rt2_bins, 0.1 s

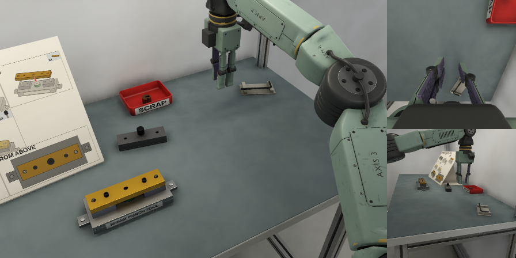R 838 -209 116, 1 0 -100, 99 -12 1, 32. Base. Camera 235 284 587, 64 -43 -64, -57 -82 -2

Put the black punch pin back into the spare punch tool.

0 130 148 128 128 129 153 187 128 128 128
